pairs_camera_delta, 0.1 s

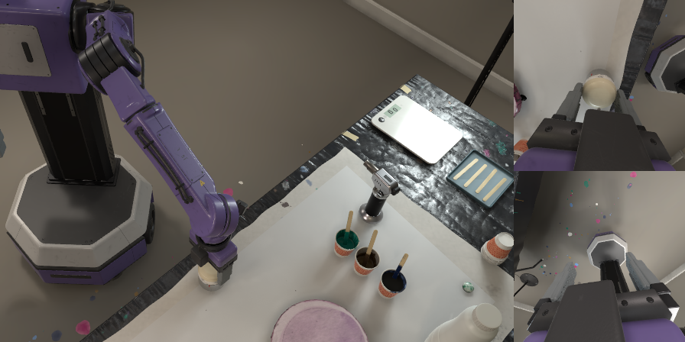R -546 -46 988, -8 61 79, -100 -4 -6, 94. L -95 207 1112, -8 61 79, -69 -61 40, 61. Camera 1832, 8 -60 -79

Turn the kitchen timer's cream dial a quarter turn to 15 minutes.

R: position x=+2 y=+2 z=+0 rotation rx=+0.1 ry=-0.1 rz=+0.1 | L: position x=-1 y=+4 z=+6 rotation rx=+0.1 ry=+0.2 rz=+0.8 grip=-16
